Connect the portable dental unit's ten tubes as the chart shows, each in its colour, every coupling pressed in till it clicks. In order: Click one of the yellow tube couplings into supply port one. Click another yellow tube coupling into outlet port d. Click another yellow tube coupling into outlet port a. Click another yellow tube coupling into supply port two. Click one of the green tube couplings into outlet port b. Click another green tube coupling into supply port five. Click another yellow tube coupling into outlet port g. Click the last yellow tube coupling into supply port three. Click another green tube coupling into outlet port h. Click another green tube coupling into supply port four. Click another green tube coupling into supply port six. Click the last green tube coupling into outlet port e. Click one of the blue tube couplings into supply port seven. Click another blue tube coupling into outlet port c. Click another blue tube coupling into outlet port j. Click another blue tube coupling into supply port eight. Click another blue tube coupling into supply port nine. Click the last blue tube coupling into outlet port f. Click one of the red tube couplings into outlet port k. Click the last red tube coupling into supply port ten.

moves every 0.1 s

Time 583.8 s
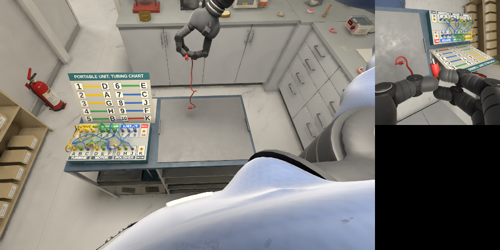C559 R495611405448585492415450513000t500490659i515511660m485504659e637552370 E475558

R505464499510478506500e509490493
R508483500512479505500
R508495500513479504500
R508498499513480503500
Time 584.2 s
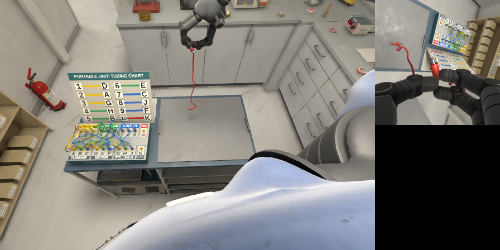C559 R498604405446583490420445475000t500490659i515511660m485504659e641549367 E475558

R508498498514480503500
R508498498514480503500
R509499498514481503500
R509499499514481503500
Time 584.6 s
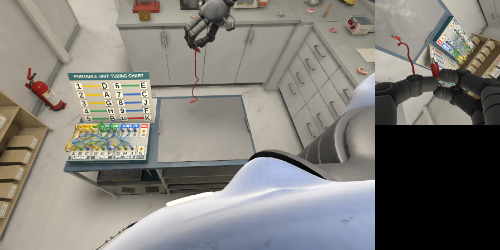C559 R502604405444583492435451442000t500490659i515511660m485504659e645549363 E475558

R509498499515480502500
R508498499515480502500
R508498499513482502500
R508499498511486502500
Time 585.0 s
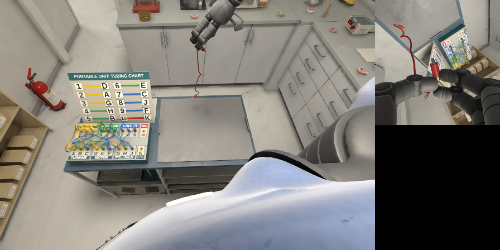C559 R506604406444582493457464417000t500490659i515511660m485504659e648549360 E475558

R508502498508491502500
R509508498505496502500
R509520498503499502500t500511493i500490495m500494496
R506533497503501504500t500507496i500492497m500496498
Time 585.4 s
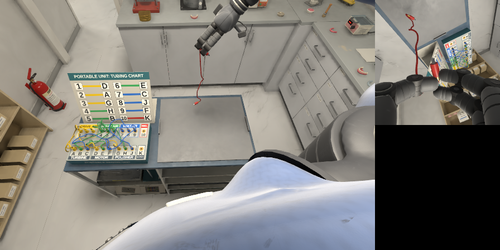C559 R510611406441581496464469412000t500490659i515511661m485504659e653550355 E475558

R493544490503501505500i500493497m500497498e512509485
R473550478501501506500t500508495i500492496m500496498e502512497
R452551467500501506500t500509494i500491495m500495497e489517512
R437549458500500505500t500510493i500490495m500494496e477524524
